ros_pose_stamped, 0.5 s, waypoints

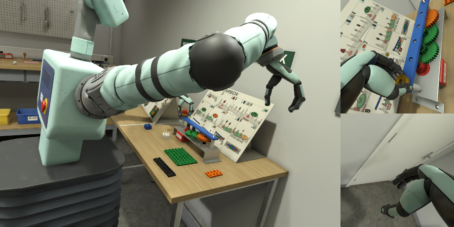R 449 -461 342, 0 0 -100, 51 -86 0, 46, tips 13 10 105, 20 68 106, 5 69 106. L 578 76 118, 0 -1 -100, -66 75 -1, 18, tips 20 -22 104, 20 -52 105, 5 -52 104. Base. Camera -141 -779 466, 56 77 -30, 82 -55 13
right_pose: {position: {x: 0.4494, y: -0.4608, z: 0.3420}, orientation: {x: -0.965, y: -0.264, z: 0.000, w: 0.000}}
right_gripper: {position: 0.0459}
right_thumb: {thumb_x: 0.0129, thumb_y: 0.0101, thumb_z: 0.1045}
right_index: {index_x: 0.0201, index_y: 0.0683, index_z: 0.1055}
right_middle: {middle_x: 0.0055, middle_y: 0.0689, middle_z: 0.1056}
left_pose: {position: {x: 0.5783, y: 0.0759, z: 0.1181}, orientation: {x: -0.355, y: 0.935, z: -0.003, w: 0.000}}
left_gripper: {position: 0.0182}
left_thumb: {thumb_x: 0.0199, thumb_y: -0.0215, thumb_z: 0.1039}
left_index: {index_x: 0.0204, index_y: -0.0524, index_z: 0.1050}
left_middle: {middle_x: 0.0046, middle_y: -0.0522, middle_z: 0.1044}
base: {forward: 0.0000, left: 0.0000, turn_left: 0.000}

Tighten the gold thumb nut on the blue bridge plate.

right_pose: {position: {x: 0.4483, y: -0.4610, z: 0.3428}, orientation: {x: -0.965, y: -0.264, z: 0.001, w: -0.002}}
right_gripper: {position: 0.0460}
right_thumb: {thumb_x: 0.0129, thumb_y: 0.0104, thumb_z: 0.1045}
right_index: {index_x: 0.0200, index_y: 0.0681, index_z: 0.1055}
right_middle: {middle_x: 0.0055, middle_y: 0.0690, middle_z: 0.1056}
left_pose: {position: {x: 0.5782, y: 0.0755, z: 0.1182}, orientation: {x: -0.192, y: 0.981, z: 0.000, w: 0.003}}
left_gripper: {position: 0.0038}
left_thumb: {thumb_x: 0.0074, thumb_y: -0.0460, thumb_z: 0.0950}
left_index: {index_x: 0.0177, index_y: -0.0405, index_z: 0.1010}
left_middle: {middle_x: 0.0047, middle_y: -0.0436, middle_z: 0.1012}
base: {forward: 0.0004, left: 0.0003, turn_left: 0.000}
